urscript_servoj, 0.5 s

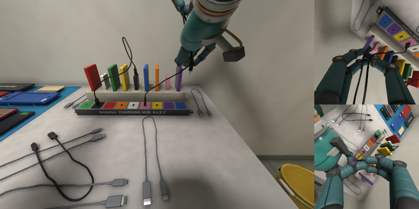R joints 86 51 -51 86 109 -80 4, 509 -54 300, 0 57 -82, 65 63 44, 0, tips 0 -6 129, 12 4 129, -12 5 130. L joints 87 19 -70 101 31 -94 34, 515 -92 199, 75 -7 -65, -30 84 -45, 0, tips 0 6 144, 12 -11 147, -12 3 143. Torso joints 484. Base. Head 0 33. Camera 197 0 260, 84 0 -54, 0 -100 0
servoj([1.4946, 0.8965, -0.8854, 1.5044, 1.9009, -1.3972, 0.0694]) # right
rq_move(255) # right
set_thumb([0.000, -0.006, 0.129]) # right
set_index([0.012, 0.004, 0.129]) # right
set_middle([-0.012, 0.005, 0.130]) # right
servoj([1.5110, 0.3330, -1.2243, 1.7541, 0.5330, -1.6351, 0.5958]) # left
rq_move(255) # left
set_thumb([0.000, 0.006, 0.144]) # left
set_index([0.012, -0.011, 0.147]) # left
set_middle([-0.012, 0.003, 0.143]) # left
set_torso([0.484])
set_base([0.000, 0.000, 0.0000])
set_head([-0.0011, 0.5759])

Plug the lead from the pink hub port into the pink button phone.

rq_move(222) # right
set_thumb([0.000, -0.017, 0.130]) # right
set_index([0.012, 0.016, 0.131]) # right
set_middle([-0.012, 0.017, 0.131]) # right
set_thumb([0.000, -0.023, 0.124]) # left
set_index([0.012, 0.017, 0.133]) # left
set_middle([-0.012, 0.020, 0.132]) # left
set_head([-0.0021, 0.5754])
